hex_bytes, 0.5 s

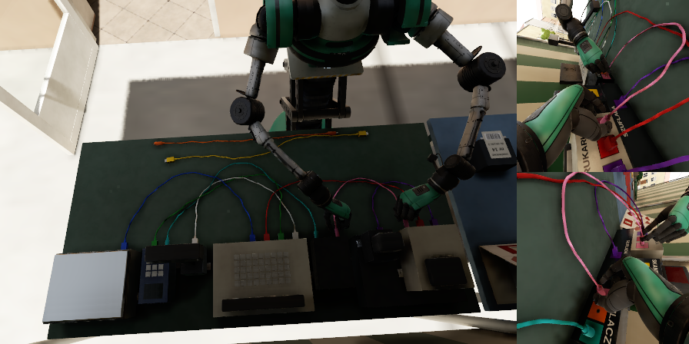R 254 1054 213, 3 78 -63, 100 1 6, 11, tips 15 28 124, 15 66 125, 7 43 73, -10 40 66, -22 40 59. L 459 969 227, 2 81 -58, 100 1 5, 11, tips 15 -29 124, 15 -66 125, 7 -43 74, -10 -40 66, -21 -39 60. Base. Camera 1099, -2 93 37, 100 2 0

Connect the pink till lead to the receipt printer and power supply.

8458077D0800800800E0980080080080080080080080080080080080080080080080A8027FD800800800E27800800800800800800800800800800800800800800800800800800
